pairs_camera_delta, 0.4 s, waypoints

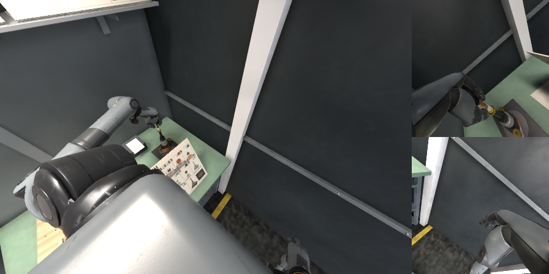R 305 459 544, -1 62 79, 64 -60 47, 96, tips 17 -13 122, 29 106 123, 6 107 125, -18 107 121. L -284 -72 786, 2 61 79, -70 58 -43, 17, tips 17 -30 124, 25 -63 125, 6 -63 124, -13 -41 67. Base. Head 40 52. Camera 1655, 0 -62 -78

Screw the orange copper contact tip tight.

R: position x=+0 y=+0 z=+0 rotation rx=+0.1 ry=+0.0 rz=+0.0 thumb thumb_x=+0 thumb_y=+0 thumb_z=+0 index index_x=+0 index_y=+0 index_z=+0 middle middle_x=+0 middle_y=+0 middle_z=+0 ring ring_x=+0 ring_y=+0 ring_z=+0 | L: position x=+4 y=-2 z=+1 rotation rx=+1.1 ry=-26.0 rz=-33.0 thumb thumb_x=+0 thumb_y=+1 thumb_z=+0 index index_x=+0 index_y=-1 index_z=+0 middle middle_x=+0 middle_y=+0 middle_z=+1 ring ring_x=+0 ring_y=+0 ring_z=+0 | base forward=+0 left=+0 turn_left=+0.0
